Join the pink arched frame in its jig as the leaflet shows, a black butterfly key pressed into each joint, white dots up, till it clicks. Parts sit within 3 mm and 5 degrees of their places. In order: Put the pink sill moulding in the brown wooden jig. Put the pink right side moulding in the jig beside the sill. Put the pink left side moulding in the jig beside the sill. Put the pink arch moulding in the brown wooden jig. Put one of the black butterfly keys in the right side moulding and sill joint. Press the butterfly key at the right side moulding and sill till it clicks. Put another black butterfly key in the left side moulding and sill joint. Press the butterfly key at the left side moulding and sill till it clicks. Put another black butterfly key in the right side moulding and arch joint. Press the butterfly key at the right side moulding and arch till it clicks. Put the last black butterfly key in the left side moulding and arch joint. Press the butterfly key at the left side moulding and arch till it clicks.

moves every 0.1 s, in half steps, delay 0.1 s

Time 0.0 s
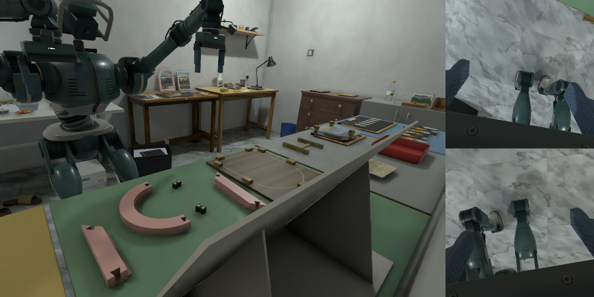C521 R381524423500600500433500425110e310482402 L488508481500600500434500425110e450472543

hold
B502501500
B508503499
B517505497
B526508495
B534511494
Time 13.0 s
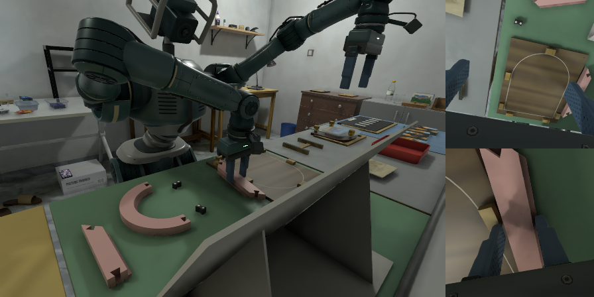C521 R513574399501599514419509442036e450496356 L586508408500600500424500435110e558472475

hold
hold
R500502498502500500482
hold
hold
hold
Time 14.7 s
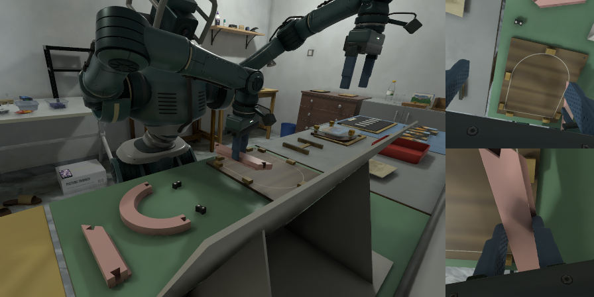C521 R514561413497599510452507412029e458491363 L586508408500600500424500435110e558472475

R505504546496444498500
R507504546496444498500
R507504546496444496500
R507504548498444496500e533504531
R507504548498444496500
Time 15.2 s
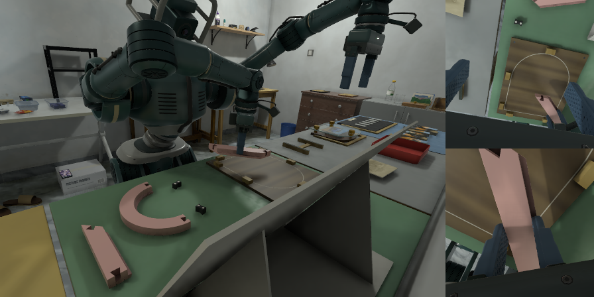C521 R516563426496600504505504400029e467494371 L586508408500600500424500435110e558472475

R509502548498444496500
R509504546498446494500
R507506544498448494500
R507508544498450496500
R507514542500458496500
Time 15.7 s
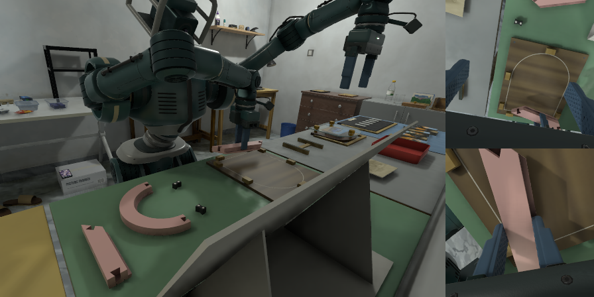C521 R518564439499600500554501416029e475497379 L586508408500600500424500435110e558472475

R507520540500470496500
R503520528500484498500
R502518514
R500512504
R500504500500500500500
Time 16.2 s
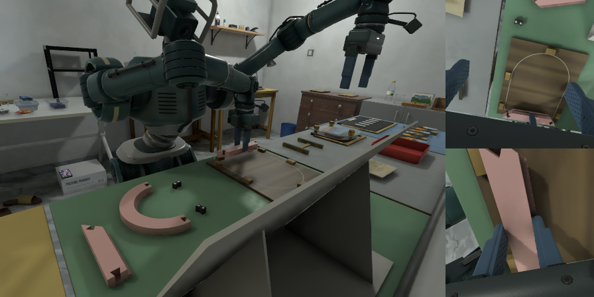C521 R519569445500600500565500424029e479500383 L586508408500600500424500435110e558472475

hold
hold
R500500500
R500504498
R500510498
R500512498500498502500
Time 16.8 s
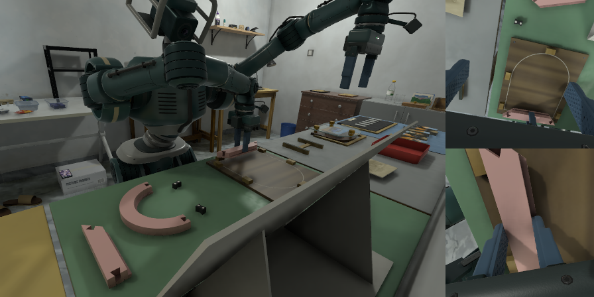C521 R519570445500600500566500424029e479500383 L586508408500600500424500435110e558472475

R498510500
R498510500500500500500
R500512500e500498502
R500512500
R500510502
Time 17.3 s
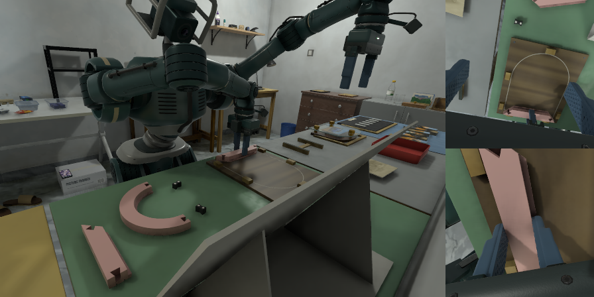C521 R519573445500600500566500425029e479501383 L586509408500600500424500435110e558472475

hold
R500502500
hold
hold
R500500500500500500512
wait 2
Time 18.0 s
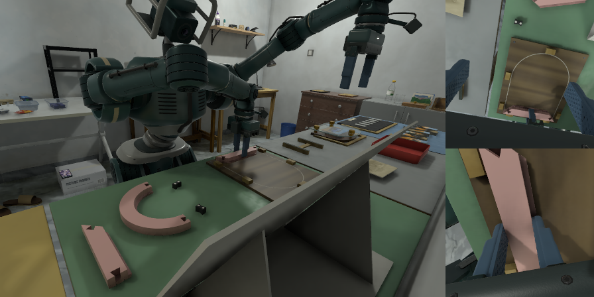C521 R519574445500600500566500425038e479501384 L586508408500600500424500435110e558472475

hold
hold
hold
R500488500
R498472496500500500511
R488454480500502500500
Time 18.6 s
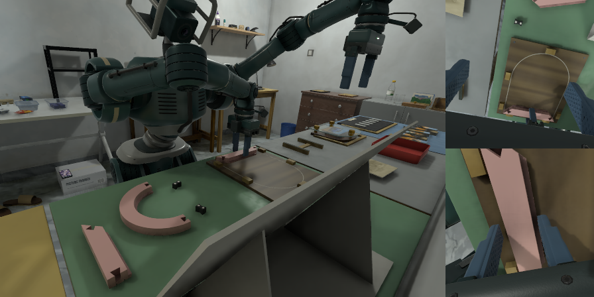C521 R519571445500600500566500425045e479500383 L586508408500600500424500435110e558472475

R475446461500504500500
R457462433500514500500
R442484409500526500500
R436496399500538502500e414482418
R436500397500546502500e408486426
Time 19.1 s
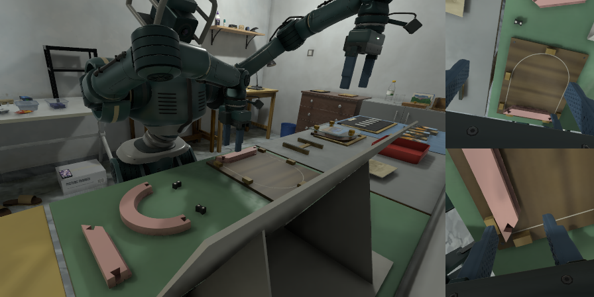C521 R506563425500600500551500414052e462494366 L586509408500600500424500435110e558472475

R436500399500548502500e401492430
R434502397500548502500e393496438
R434502397500548502500e387500446
R436500399498548500500e385504456
R436500397498548502500e381510464
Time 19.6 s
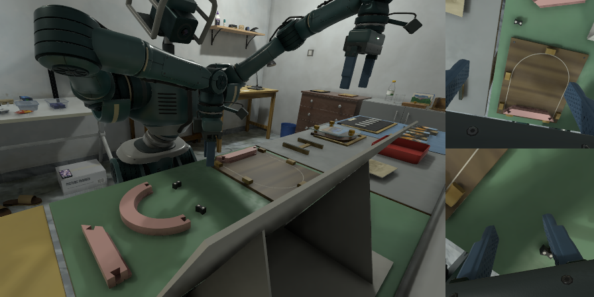C521 R489563397501600500507500400052e432493349 L586508408500600500424500435110e558472475

R434502397500548502500e379514476
R434502395500548502500
R436500397498548502500
R436500399498548502500
R436500397498548500500e400526512
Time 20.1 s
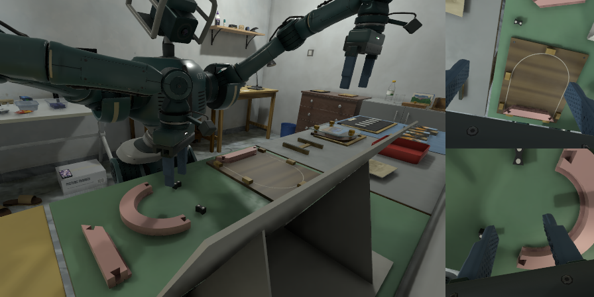C521 R471563369500600501462501407052e399500346 L586508408500600500424500435110e558472475

R436500395498550500500e408524518
R436500397498548502500e422526520
R438502401500540502500e438526519
R442504407500532502500
R452510423498522502500
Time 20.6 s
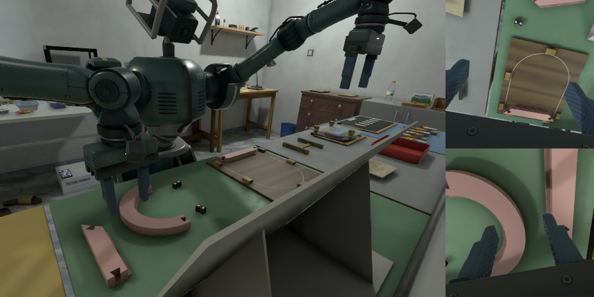C521 R454563342500600501429501430052e379507351 L586508408500600500424500435110e558472475

R465516443498510502500
R479520464498504500500
R490518482
R498510494
R500504500
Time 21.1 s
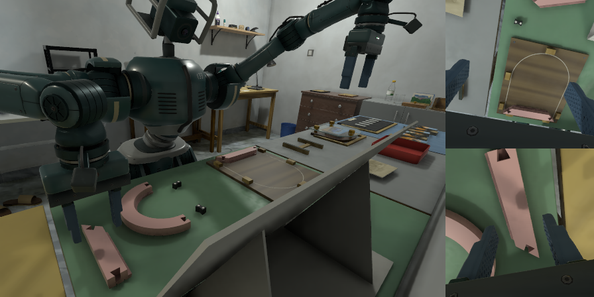C521 R448567333500600500425500434052e375510352 L586508408500600500424500435110e558472475

hold
hold
R504514498
R506526498500500500490
R504534500
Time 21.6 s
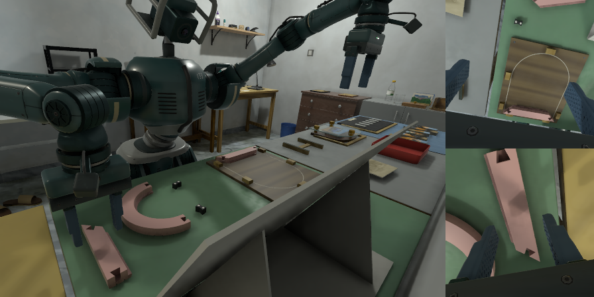C521 R449570333500600500425500434046e376511352 L586508408500600500424500435110e558472475

R502534500
R500524500
R500516500
hold
hold
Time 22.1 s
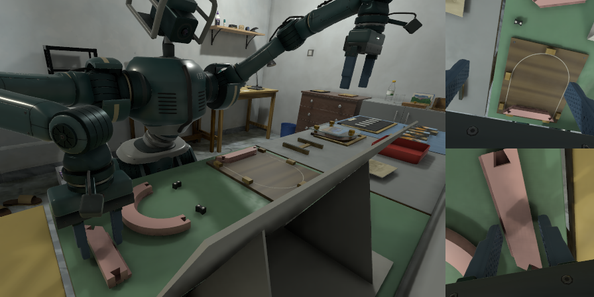C521 R449576333500600500425500434042e377512351 L586508408500600500424500435110e558472475

hold
R500500500500500500475
hold
hold
hold
hold
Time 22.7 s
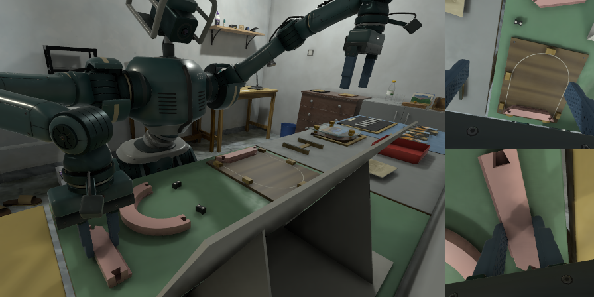C521 R449576333500600500425500434029e377512351 L586508408500600500424500435110e558472475

hold
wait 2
R500486500
R502468502
R510446516e508480500
R525432533e514470498
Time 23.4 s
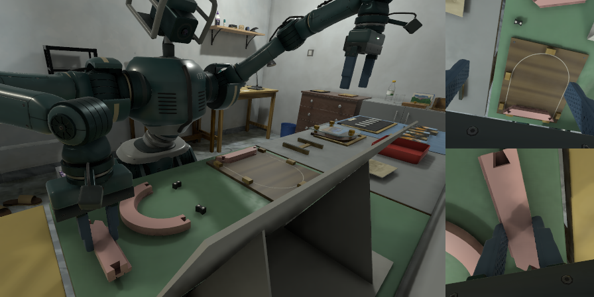C521 R450570334500600500425500434029e377510352 L586508408500600500424500435110e558472475

R547448561e536468489
R566476585e558470481
R572492595e570464481
R574498598
R574500600
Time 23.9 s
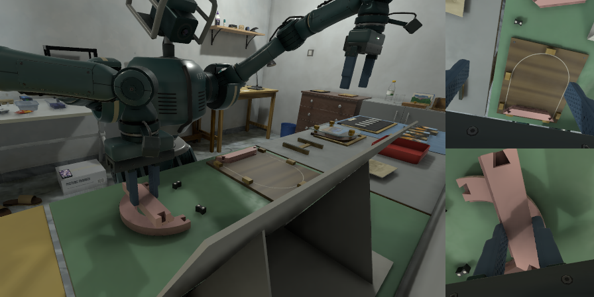C521 R467562357499600499425499434029e393501347 L586508408500600500424500435110e557472475

R576500600
R576500598502502498500e606468498
R576500598e612468508
R576500598e618474518
R576500598e619480528
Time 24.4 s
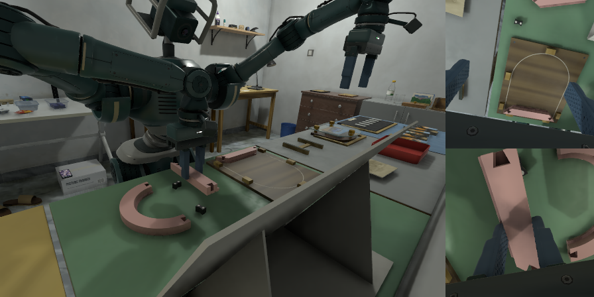C521 R487562384499600499425499434029e423492348 L586508408500600500424500435110e558472475

R576500598e617484538
R576500598e613488546
R574500596e607492554
R570502591
R558510575
